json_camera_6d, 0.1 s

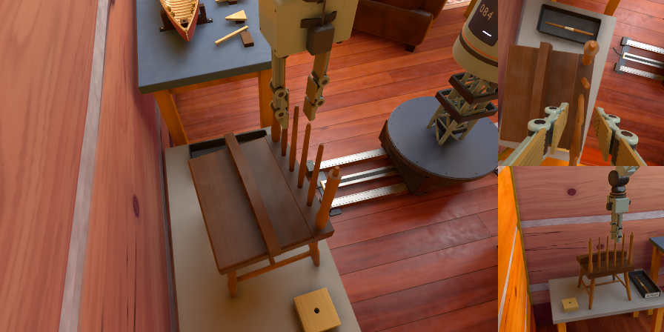R 94 -109 610, 6 57 82, 94 -30 13, 45. Base. Camera 1398, -6 -57 -82
{"arm": {"position": [0.094, -0.109, 0.610], "rotation": [-0.321, -0.767, 0.555, 0.945, -0.298, 0.134], "gripper": 0.045}, "base": [0.000, 0.000, 0.000]}

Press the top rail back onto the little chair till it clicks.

{"arm": {"position": [0.094, -0.109, 0.610], "rotation": [-0.321, -0.767, 0.556, 0.945, -0.299, 0.133], "gripper": 0.045}, "base": [0.000, 0.000, 0.000]}
